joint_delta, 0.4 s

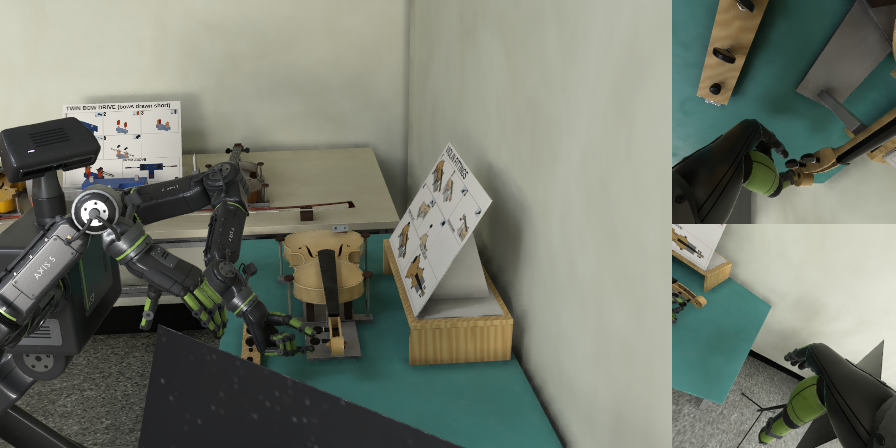R joints 143 75 -97 94 95 -98 19, 410 -433 328, 0 0 -100, 100 0 0, 96, tips 15 -12 123, 21 106 124, 4 106 125, -13 107 122, -28 104 102. L joints 107 2 -111 96 53 -63 -82, 562 -92 102, 97 -23 -9, 9 1 100, 9, tips 15 -30 124, 15 -65 126, 7 -44 66, -10 -41 59, -22 -40 54. Torso joints 286. Base. Camera 738 -1493 931, -8 92 -38, 100 7 -2

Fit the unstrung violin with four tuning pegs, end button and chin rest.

L513501511527508479512499t500501500i500501500m500500506r500501505l500500503 B500500500
